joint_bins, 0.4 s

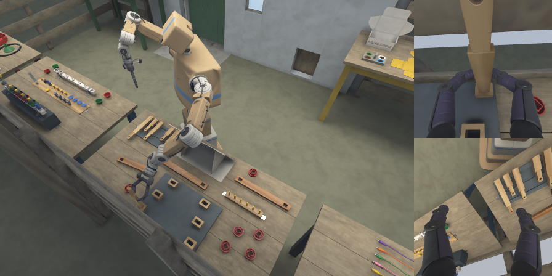R joints 127 24 -103 106 -84 32 79, 360 -193 1191, 0 0 -100, 0 100 0, 126, tips 0 -74 146, 0 74 147. L joints 86 60 -123 86 -12 -48 -139, 553 572 1008, 72 48 -50, 55 -83 -1, 27, tips 0 22 145, 0 -22 146. Torso joints 617. Base. Camera 353 1227 2200, -20 -58 -79, -93 38 -4

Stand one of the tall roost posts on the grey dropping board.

128 128 128 128 128 128 128 255 128 128 128 128 128 128 128 128 128 128 128 128 128 57 128 156 142 128 89 151 128 128 128 128
